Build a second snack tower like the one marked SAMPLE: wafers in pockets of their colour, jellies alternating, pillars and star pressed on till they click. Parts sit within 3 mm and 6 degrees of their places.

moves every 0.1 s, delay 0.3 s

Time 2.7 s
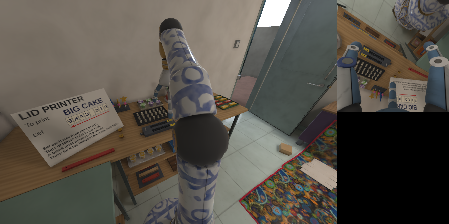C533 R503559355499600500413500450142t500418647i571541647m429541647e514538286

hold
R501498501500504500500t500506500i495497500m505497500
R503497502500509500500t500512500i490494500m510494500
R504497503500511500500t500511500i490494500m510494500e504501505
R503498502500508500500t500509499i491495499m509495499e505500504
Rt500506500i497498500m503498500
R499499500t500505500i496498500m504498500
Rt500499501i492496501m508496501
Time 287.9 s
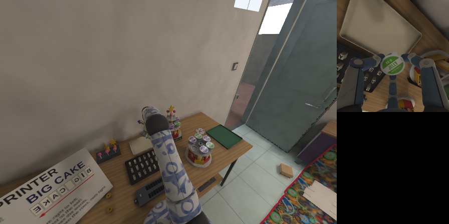C533 R466663414496599513585496553041t500472647i524515646m475514646e491571334

R558478474498524499500
R558478474498524499500
R558477474498524499500
R558477474499525498500
R558478474499525498500i491492497m510495497
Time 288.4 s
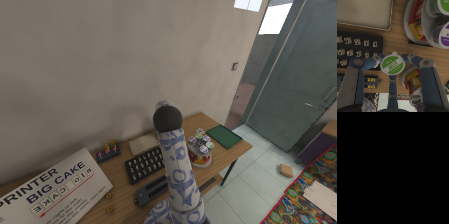C533 R497652400501599510599498510041t500472647i524515646m475514646e501554321

R557480474499524499500
R556485475499523499500
R550502478500521498500
R542518481500518498500
R525523489499511499500
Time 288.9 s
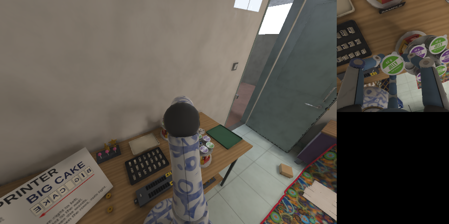C533 R528640386506600508594497466041t500472647i525514646m476515646e510545308

R510520495499504499500
R502512499
hold
R500500500i489494496m508494497
hold
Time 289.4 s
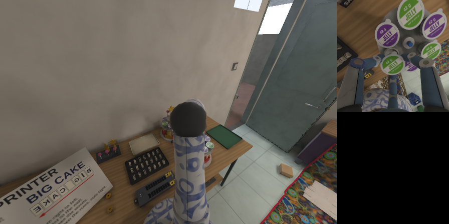C533 R545647377509599505582496443041t500471647i525514647m476515646e513545309

R500500500
R500504499502500499500
R500508499503500499500
R500509499
R500509500
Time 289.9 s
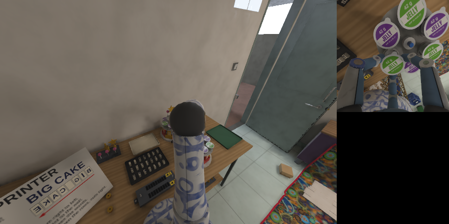C533 R546648378509599505582495443041t500472647i525515646m475514646e513546309

R500507500
R500505500
hold
R500501500
hold
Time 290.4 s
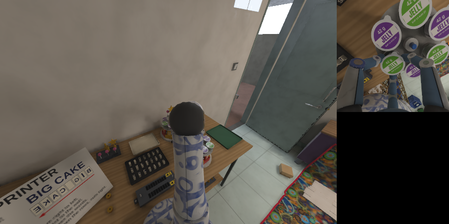C533 R546653377510599508582496443041t500472647i525515646m475514646e513546310

hold
Rt500507497i493494497m507496497
Rt500502499i498498499m502499499
Rt500499500i501500500m499500500
Rt500499500i501501500m499500500
Rt500498500i501501500m498501500
Rt500498500i502501500m498501500
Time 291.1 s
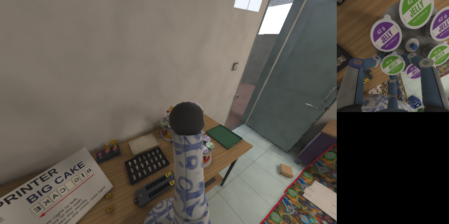C533 R546654377510599508582496443042t500471646i525514646m475515646e513546311

Rt500494500i505503500m495503500
Rt500493500i506503500m494503500
Rt500495500
hold
hold
hold
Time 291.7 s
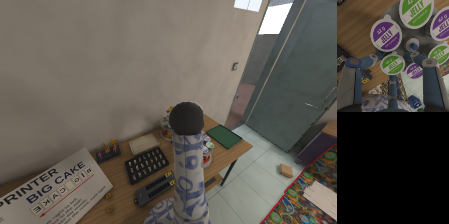C533 R546654377510599508582496443057t500463647i531518647m469518646e513546311

R500494500
R499486500t500503500i497499500m502499500
R494474501500499500500t500505500i495498500m504498501
R486468501500496501500t500505500i495497500
R468476504500490502500t500505500i496497500m504498500
R450490506499484503500t500503499i496498499m504498499
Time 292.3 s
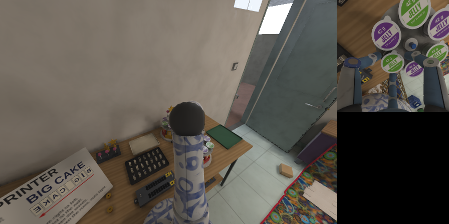C533 R545651377510599508582496443059t500463647i533519647m467518646e513545309

R441501507499481503500t500511497i486492495m514492495
R439506508500480503500t500502499i497498499m503498499
R439507507501480504500t500508498i490494497m510494497
R438508507501480504500t500495502i506503503m495503503
R438508507501479504500m495503502
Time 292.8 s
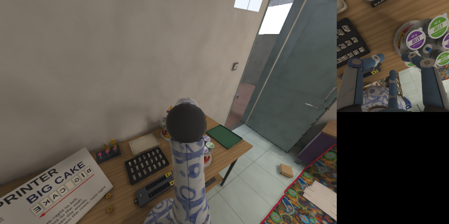C533 R525642380505599509593499462040t500472645i524514645m475514646e510543303

R438508508502480504500i507504502
R438508508503480504500
R439509507503480504500
R438509507503480504500
R438508508504480504500
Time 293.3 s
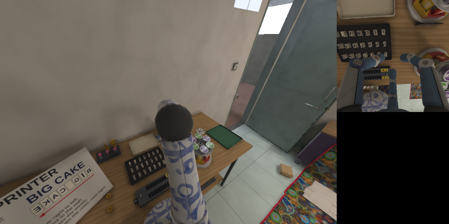C533 R491646384496599511600505499042t500470647i525514647m475514646e503545306

R438508507504480503500
R439508507504480503500e484515516
R439509508505480504500
R439508508506480504500
R438508508506481503500
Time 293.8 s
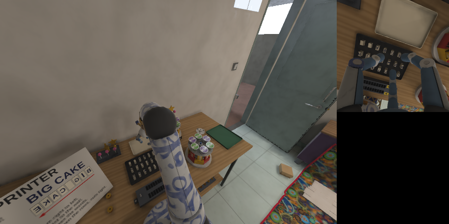C533 R457650388486598513593508537044t500470647i526515646m474515646e493552313

R439509508506481503500
R438509508507480503500
R438508508507481503500
R438508508507481503500
R440510509508481503500
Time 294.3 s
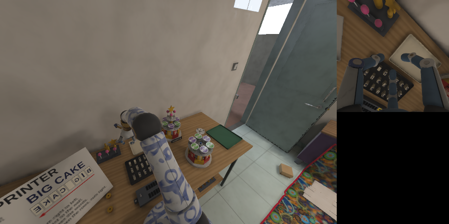C533 R424655391477596515572507569044t500470647i526515646m474515646e482563321

R442511508508482504500
R445513508508484503500
R461514506506488502500
R478513504504493502500
R492507503
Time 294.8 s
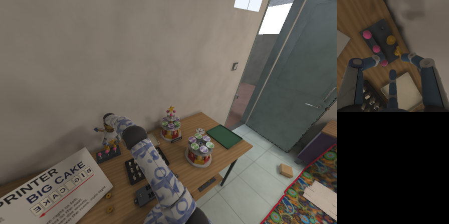C533 R391659395467593517544499590044t500470647i526515646m474515646e467584328

hold
R500500501
hold
R500502500
R500515500
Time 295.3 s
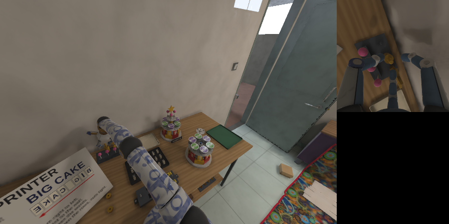C533 R379664397464591518533495594044t500470647i526515646m474515646e460599330

R501528499501500501500
R501532499
R501526499
R500515500
R500504500
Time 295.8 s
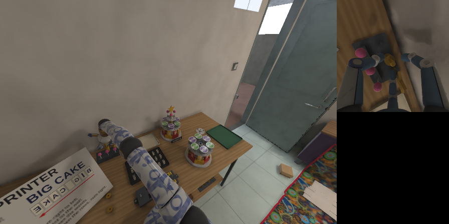C533 R379670397463591518533494594044t500470647i526515646m474515646e460600330

hold
Rt500503500i498499500m502499500
R500500500t500505500i496498500m504498500
Rt500505500
Rt500505500i496498500m504498500
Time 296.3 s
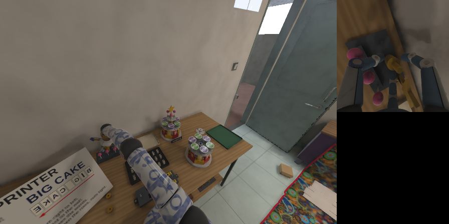C533 R379678397462591519533494594044t500470647i526515646m474515646e460602331

Rt500505500i496498500m504498500
Rt500505500i496498500m504498500
Rt500505500i496498500m504498500
Rt500504498i496497498m504497498
Rt500511495i486491493m514491493
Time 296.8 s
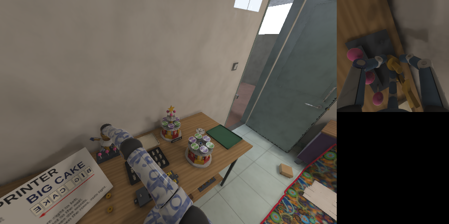C533 R379678397462591519533494594032t500477647i521512646m479512646e460602331

Rt500519490i477486486m523486486
Rt500521489i475485484m526485484
Ri476486485m525486484
hold
hold
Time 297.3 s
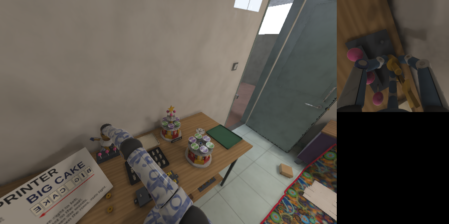C533 R379678397463591519533494594025t500480646i518511646m482511646e460602331

R500493500
R501485500
R508471498
R518461496
R534459492500499499500
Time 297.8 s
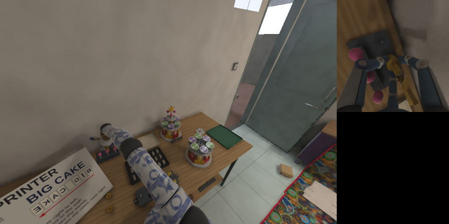C533 R379676397463591519533494594025t500480646i517511645m482511646e460602330

R548464489499499499500
R556468487
R558471486
R558472485499499498500i478485486m524485484
R558472486
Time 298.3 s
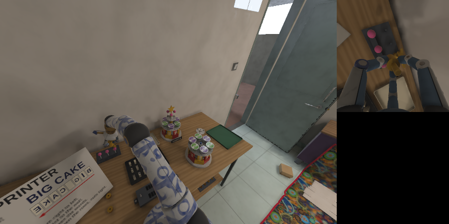C533 R396657393462591519532494594025t500480646i517511645m482511646e471578327

R558472486498499498500
R559472487
R559472488
R558472488
R558471489498499498500
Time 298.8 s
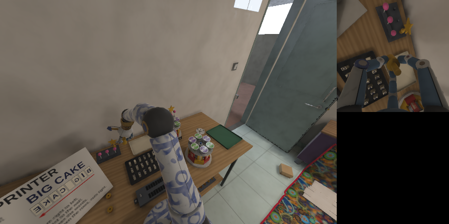C533 R427642385463591518531494595025t500480646i518510645m482511646e493554316

R559470491
R558471493
R558470494
R559469496498499499500
R559469497
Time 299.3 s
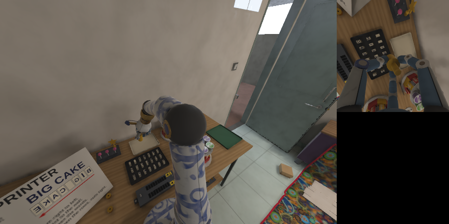C533 R458627379464592517530494595025t500480646i518510645m482511646e510542300

R558469499
R558468500499499498500
R559468503
R558468505
R557467507498500499500
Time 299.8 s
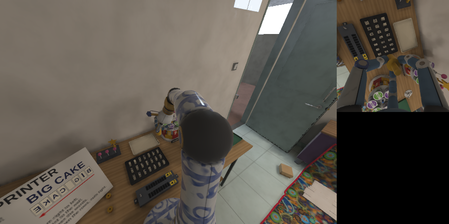C533 R490610377465592516529494596025t500480646i518510645m482511646e517538288

R556467508498499499500
R557468510499499499500
R557467511
R556467511499499499500
R556470511
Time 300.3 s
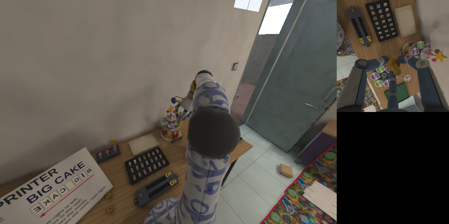C533 R520592379466593514527495596025t500480646i518510645m482511646e522539291

R556481512
R553496510500499499500
R537520507
R519541504
R506549501
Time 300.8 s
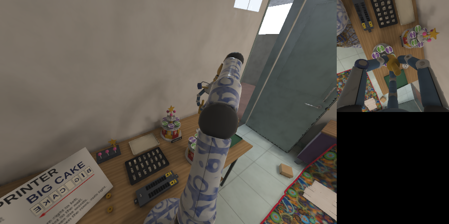C533 R550578385467593513526496596025t500480646i518510645m482511646e533546308

R502551500
R501551499
R500551499e501499497
R499550499
R500550499
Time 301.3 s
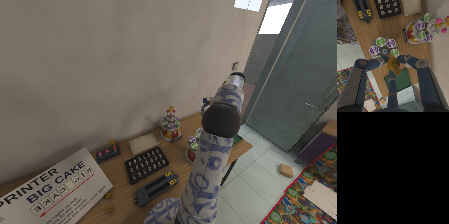C533 R558601386467594513526496597025t500480646i518510645m482511646e536548310

R500550500i479485487m524484485
R500549499
R500538499
R500524499
R500511500
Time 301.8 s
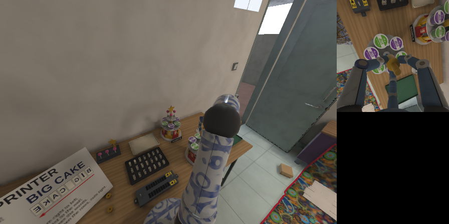C533 R558629386467594513526496597025t500480646i518510645m482510646e537549311

R500503500
hold
hold
R501503500499500499500
R501507501498501499500
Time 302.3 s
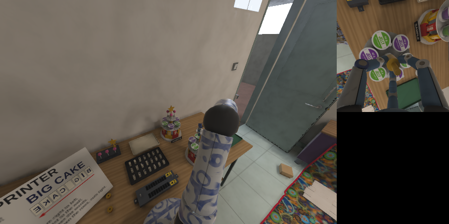C533 R558639386467594513526495597025t500480646i518510645m482510646e538551314

R501509501
R500510500
R500512499
R500514500
R500513500
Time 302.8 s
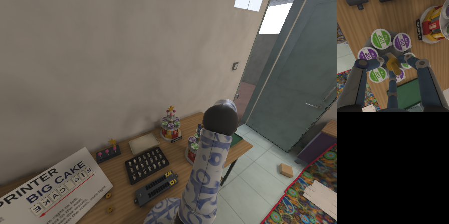C533 R558642386468594512527497596025t500480646i518510645m482510646e539552315

R500511499
R500512500
Ri476487485m523486485
R499510501
hold
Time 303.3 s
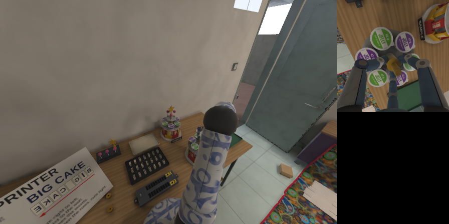C533 R559646387468594512527496596024t500480646i518510645m483511645e540553317

R499509501
R499503501
R499497501
R500496501
hold
hold
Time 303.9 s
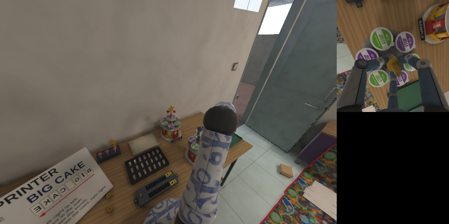C533 R558646386468594512527497596024t500481645i518510645m483511645e539553317

Rt500510495i487493494m513492493
Rt500501500i500500501m501500500
Rt500499500i501500500m500501500
Rt500499500i501501500m499501500
Rt500499499i501501499m499501499
Rt500498499i502501499m498501499
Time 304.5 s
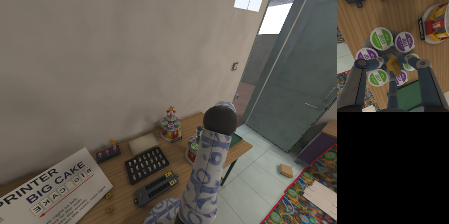C533 R558645386469594512526497596028t500479646i519511646m481511646e539552317

Rt500494499i505503500m495503500
Rt500494500i505503501m495502501
Rt500495501
Ri502501501m498501501
hold
hold
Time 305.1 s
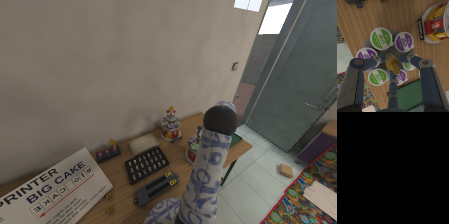C533 R558645386468594512527497596039t500472646i523514645m477514646e539552316

R500494500i501500500m499500500
R500487500t500501500i499500500m500499500
R500476500i500500501
R500467501i499500500
R500459501
R497455502500498499500
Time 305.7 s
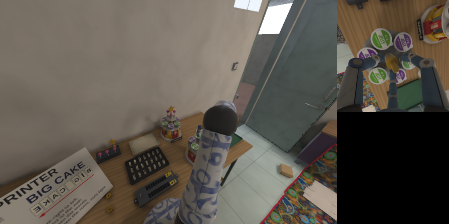C533 R558642386468594512527497596043t500470647i525515646m475515647e539552316

R488460509500494497500
R477471517501490494500i501500500
R467495525501486492500m500501500
R461518529501484490500
R459531530500483490500
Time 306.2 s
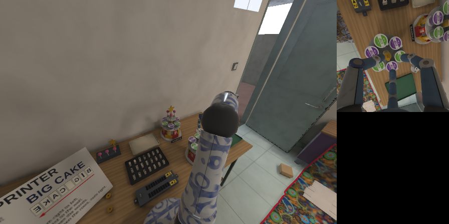C533 R556621388470595511523496597042t500471646i524515646m475514646e535548312

R459534529500482490500
R460535528500483490500
R461535528499483490500
R463535526499484491500
R467535524499486493500
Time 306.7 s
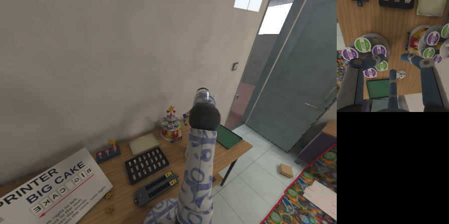C533 R537629402485599505492494600042t500471647i525515647m475515646e527553322

R477528516500490495500
R488520508500494497500
R496510503
R499503501
hold
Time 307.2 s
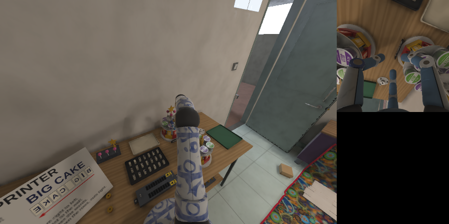C533 R520647415499600500466500594042t500471647i525515647m475515646e518566336

hold
hold
R500500500
B499496500
B498489500
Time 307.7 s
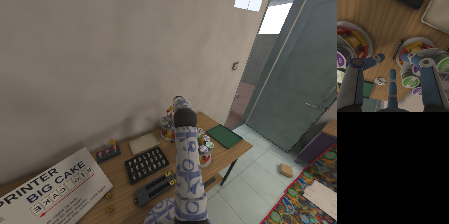C533 R518650416500600500464500593042t500471647i525515647m475515646e517567337

B497481500
B496473500
B495467501
B494461501
B494456500
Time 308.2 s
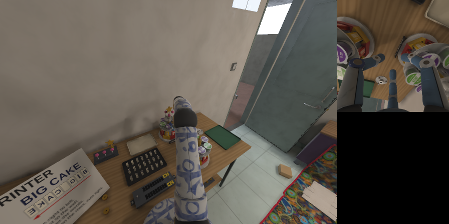C533 R518650416500600500464500593042t500471647i525515647m475515646e516567337

B493452500
B493450501
B492449501
B492449500
B493452500
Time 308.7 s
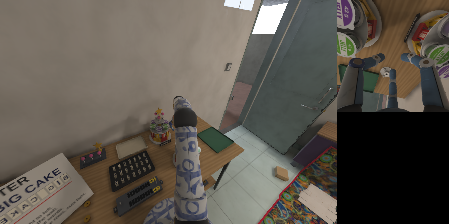C533 R518650416500600500464500593042t500471647i525515647m475515646e514567336

B494456501
B494460501
B495465500
B496472500
B497480500
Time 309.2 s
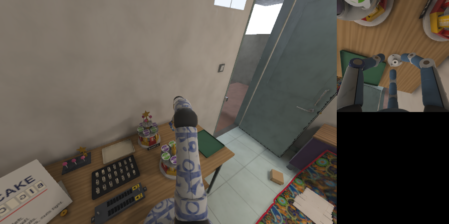C533 R518650416500600500464500593042t500471647i525515647m475515646e515567336

B498488500
hold
hold
hold
hold
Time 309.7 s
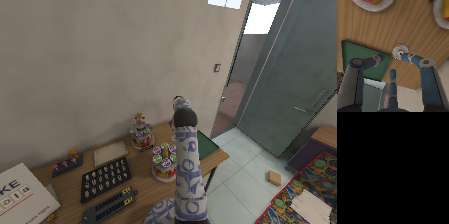C533 R518650416500600500464500593042t500471647i525515647m475515646e516567337

R500507504
R499516510
R499531518
R499542523
R499547525
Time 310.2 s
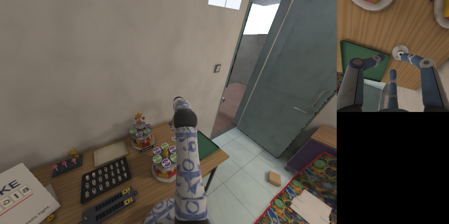C533 R518652417500600500464500593042t500471647i525515647m475515646e517568338

R499545523
R500534517
R500523510
R500511504
hold
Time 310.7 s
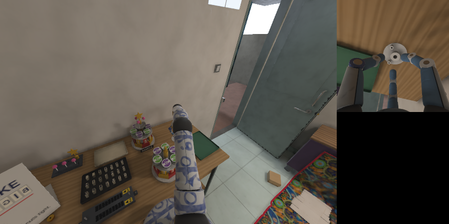C533 R518674429500600499464501593042t500471647i525515647m475515646e517588350

hold
hold
R501508502
R502517503
R502520502500499501500
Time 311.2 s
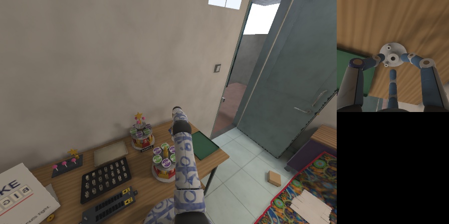C533 R518678430500600500464500593042t500471647i525515647m475515646e517594352

R501516501
R500509500501500500500
hold
hold
Rt500503500i498499500m502498500
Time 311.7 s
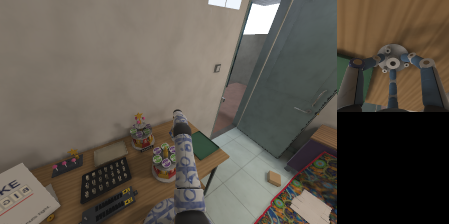C533 R518686431499600500463500593042t500471647i525515647m475515646e518599354

R500500500t500505500i496498500m504497500
Rt500505500
Rt500505500i496498500m504498500
Rt500505500i496498500m504498500
Rt500505500i496498500m504498500
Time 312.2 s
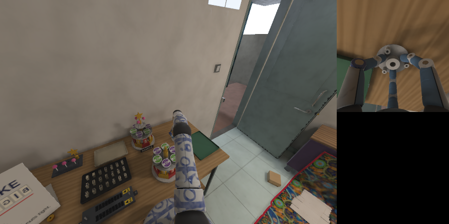C533 R518686431499600500464499593036t500474647i523513647m477513647e517599354

Rt500505500i496497500m504498500
Rt500502499i497498499m503498499
Rt500507496i490494495m510494495
Rt500512494i485491491m515491491
Rt500513494i484491491m516490491
Ri485491492m515491492
hold
